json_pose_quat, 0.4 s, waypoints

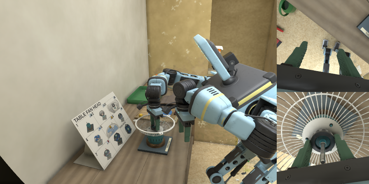R 545 -15 125, 0 0 -100, 29 -96 0, 49. L 464 251 222, -1 0 -100, 0 -100 0, 66. Base. Camera 710 975 692, -8 -94 -33, -99 10 -6
{"right": {"position": [0.545, -0.015, 0.125], "rotation": [0.001, -0.989, -0.148, 0.001], "gripper": 0.049}, "left": {"position": [0.464, 0.251, 0.222], "rotation": [0.001, -1.000, 0.000, 0.004], "gripper": 0.066}, "base": [0.000, 0.000, 0.000]}

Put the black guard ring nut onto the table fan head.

{"right": {"position": [0.545, -0.015, 0.123], "rotation": [0.000, -0.955, 0.297, -0.001], "gripper": 0.039}, "left": {"position": [0.465, 0.251, 0.222]}}
